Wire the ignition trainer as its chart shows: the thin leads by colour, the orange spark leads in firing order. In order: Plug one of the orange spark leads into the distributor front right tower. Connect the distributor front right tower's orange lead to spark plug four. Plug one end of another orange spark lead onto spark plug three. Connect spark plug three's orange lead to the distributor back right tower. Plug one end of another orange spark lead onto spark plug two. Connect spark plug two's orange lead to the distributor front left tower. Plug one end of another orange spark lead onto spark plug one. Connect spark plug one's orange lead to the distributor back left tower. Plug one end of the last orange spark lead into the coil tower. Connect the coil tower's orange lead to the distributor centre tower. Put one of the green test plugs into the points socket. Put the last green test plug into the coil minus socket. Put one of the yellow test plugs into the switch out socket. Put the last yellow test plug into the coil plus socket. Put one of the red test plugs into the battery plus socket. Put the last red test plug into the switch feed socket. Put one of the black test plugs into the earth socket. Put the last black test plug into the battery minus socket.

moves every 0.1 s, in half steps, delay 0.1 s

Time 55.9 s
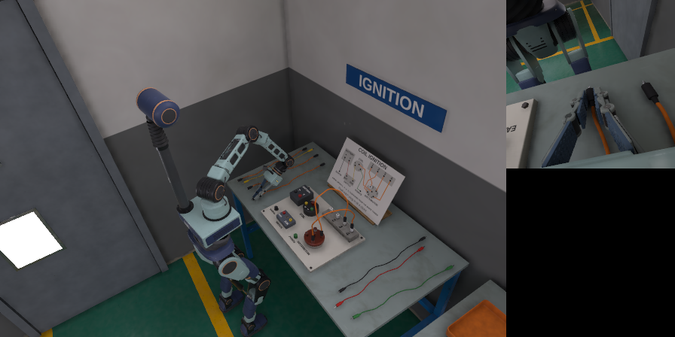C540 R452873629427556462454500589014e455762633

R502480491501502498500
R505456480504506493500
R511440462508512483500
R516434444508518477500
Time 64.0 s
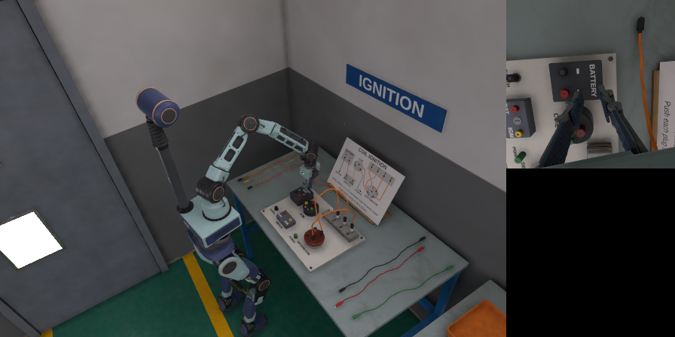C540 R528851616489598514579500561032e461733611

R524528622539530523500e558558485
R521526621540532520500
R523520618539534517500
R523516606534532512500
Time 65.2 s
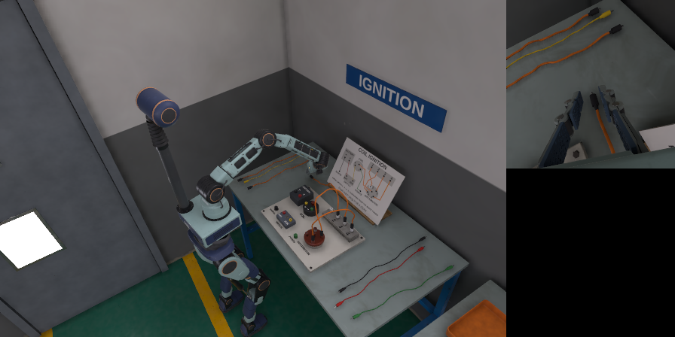C540 R538863659485579559597501524033e478755608

R503522495506492500500
R503536495507492502500
R503542497506492500500
R500538500
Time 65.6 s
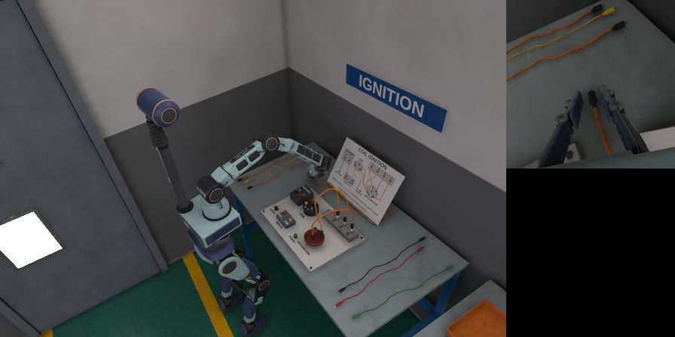C540 R538868658481577562596500529033e481760606

R500528500502498499466
R500516500500500500500e500516506
hold
hold
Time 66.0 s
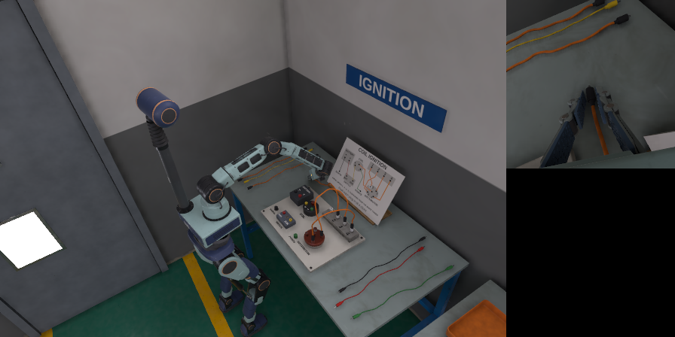C540 R538873658480576562595500531016e483766605

hold
hold
hold
hold
R500480492498502499500
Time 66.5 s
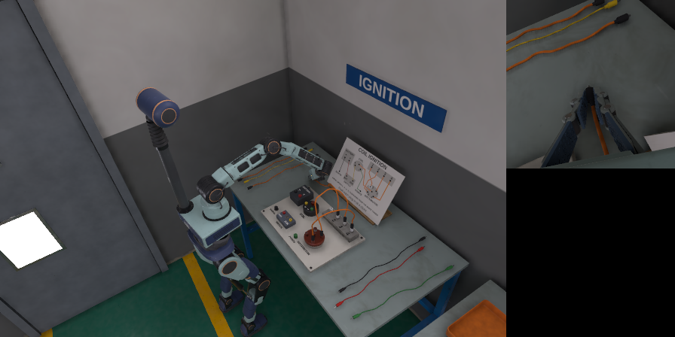C540 R538873658480576562595500531014e483766606

R498458478493502498500
R493446450486504495500
R487450425478506495500
R482444406471506493500
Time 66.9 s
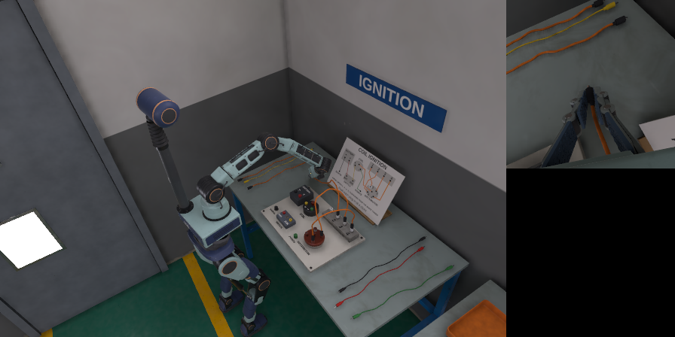C540 R538868654482578560596499529014e480756606

R479438394465506493500
R475436389463506493500e434422517
R471442390461502494500
R470458386457500493500
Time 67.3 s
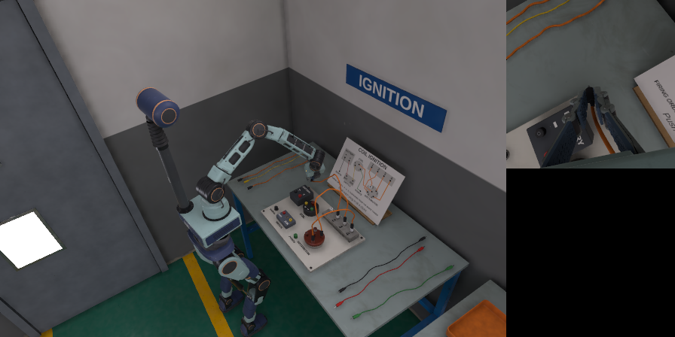C540 R533853630492591540597499523014e468737608

R470472378456500491500
R469484374456498491500
R471490373456496491500
R473492373454496489500e455496534
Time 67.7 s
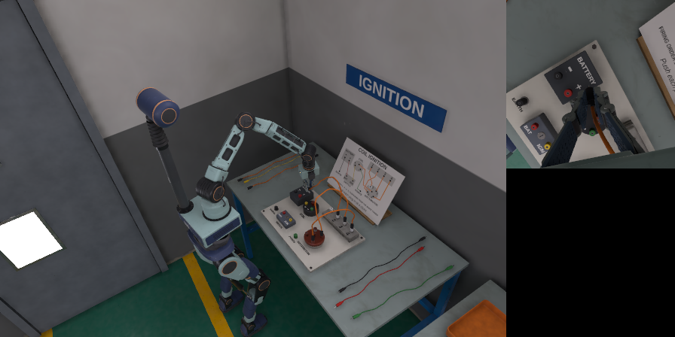C540 R527846605499599511597498524014e456728611

R473492373456496489500e458504538
R475490372458496488500e464510536
R477490372458498488500e472516536
R477490372458498488500e479524537
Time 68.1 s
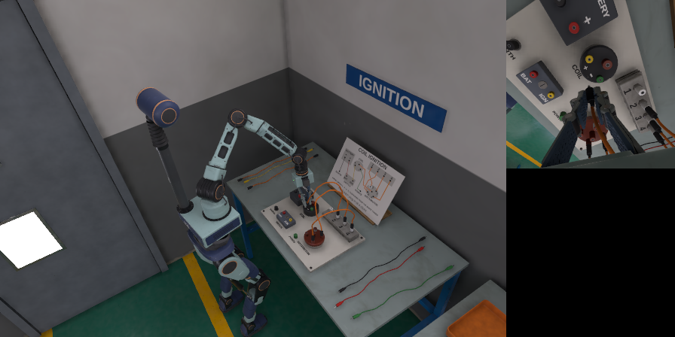C540 R522845581507599484596498527014e447727617

R480494377460496490500
R481500389464496491500
R486508408469498492500
R492518436478500493500
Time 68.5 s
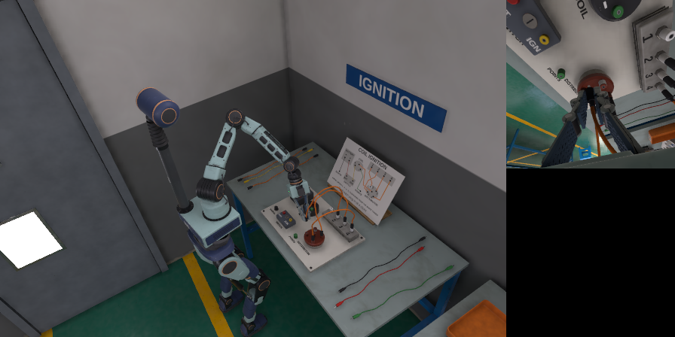C540 R516843551516588455595498530014e445731622

R495524464486500495500
R497518482
hold
hold
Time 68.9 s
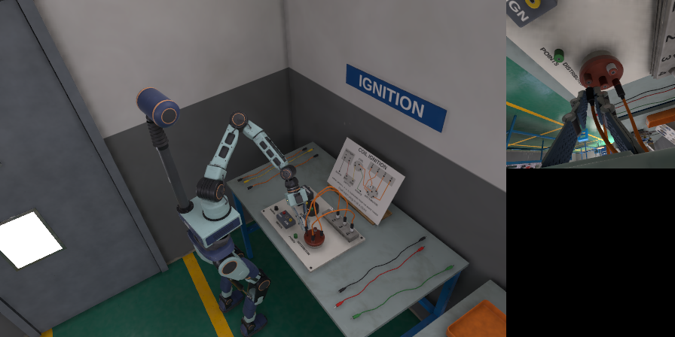C540 R515847542519582446595498531014e448737626

hold
hold
R502504499498500501500
R502510499498500499500
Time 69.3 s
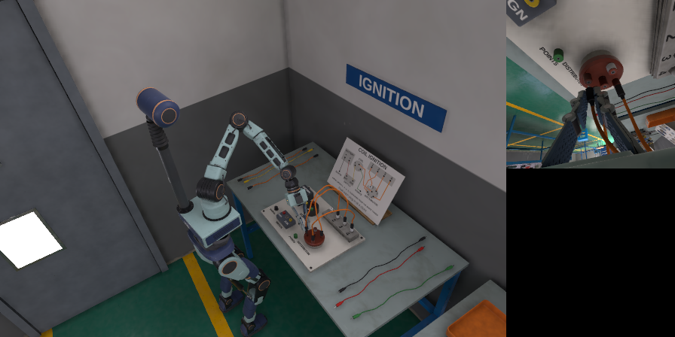C540 R515847541519582446595498531014e448737626

R502512499
R500510500
R500510500
R500510500
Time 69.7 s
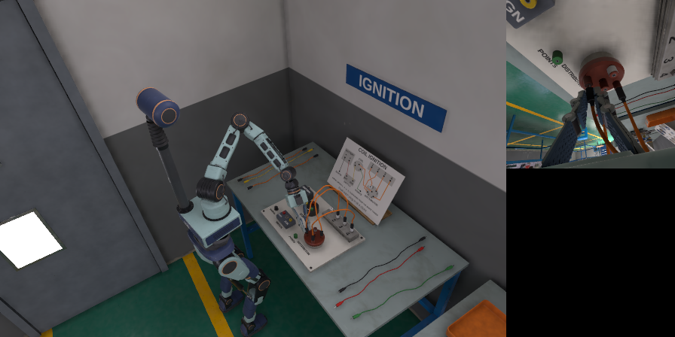C540 R515849541520581445595498531014e449739627

R500512500
R500516500
R502518499
R502520499
